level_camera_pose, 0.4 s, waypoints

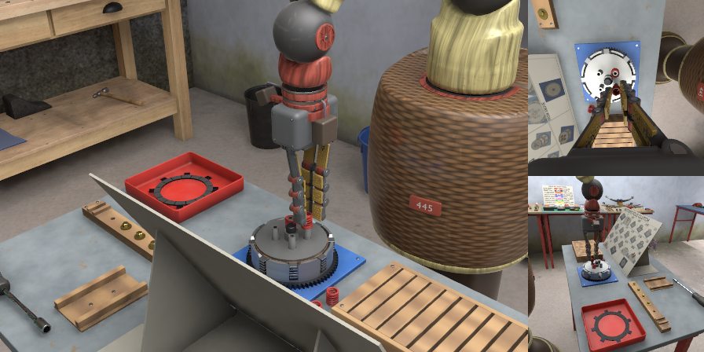R 48 514 815, 1 100 0, 71 -1 71, 17. Camera 620, -2 49 87, 100 3 0
R512629454501600500571499571017

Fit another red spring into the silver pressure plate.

R512629453501600501571499571012
